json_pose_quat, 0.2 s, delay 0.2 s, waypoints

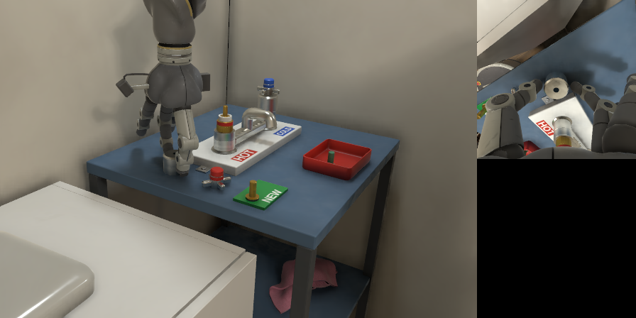R 668 190 31, 0 0 -100, 92 -39 0, 54, tips 0 -39 176, 30 125 157, 0 38 178, -30 125 157. Base. Camera 51 741 369, 59 -71 -38, -75 -66 4
{"arm": {"position": [0.668, 0.190, 0.031], "rotation": [0.001, 0.833, 0.553, 0.001], "gripper": 0.054, "thumb": [0.000, -0.039, 0.176], "index": [0.030, 0.125, 0.157], "middle": [0.000, 0.038, 0.178], "ring": [-0.030, 0.125, 0.157]}, "base": [0.000, 0.000, 0.000]}

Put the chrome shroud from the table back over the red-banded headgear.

{"arm": {"gripper": 0.040, "thumb": [0.000, -0.032, 0.176], "middle": [0.000, 0.030, 0.178], "ring": [-0.030, 0.124, 0.157]}}
